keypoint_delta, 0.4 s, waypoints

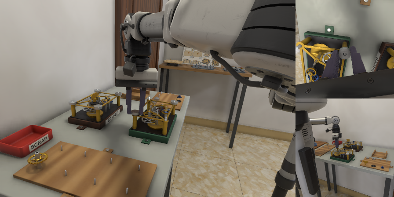R -25 209 500, 0 100 -1, -100 0 -8, 24. Base. Camera 294, 2 33 94, 100 -6 0

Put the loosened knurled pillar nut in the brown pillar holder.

R499500500477501532523501472 B500500500
